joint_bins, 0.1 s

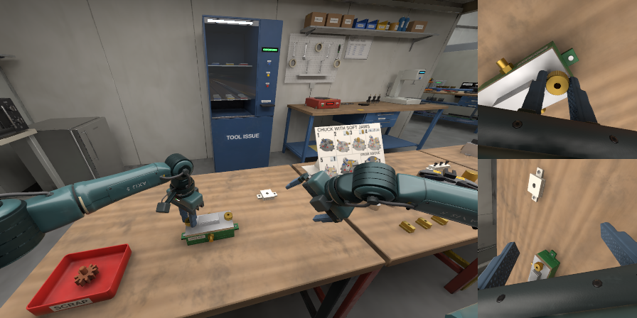R joints 72 84 -70 136 -117 62 114, 435 -286 170, 63 14 -77, -62 -51 -60, 110. L joints 85 18 -89 76 -94 89 -166, 523 65 75, -1 1 -100, 69 72 0, 28. Torso joints 349. Base. Camera 119 -19 506, 87 -18 -46, -21 -98 0

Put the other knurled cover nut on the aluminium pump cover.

128 128 128 128 128 128 128 255 128 128 128 128 128 128 128 0 128 128 128 128
